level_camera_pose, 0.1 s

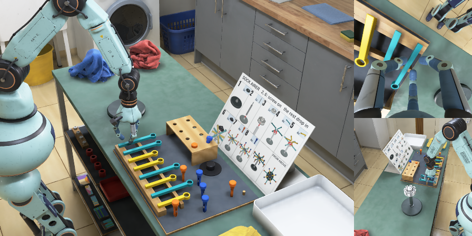R -188 1091 1471, -6 100 -3, -45 0 90, 30, tips 0 -23 146, 20 11 147, -20 11 146. Base. Camera 1158, 0 56 83, 100 0 0
R453773618494600497455500590030t500500500i500500500m500500500 B500500500

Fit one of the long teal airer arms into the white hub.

R453775618494600497455500590030t500499501m499501500
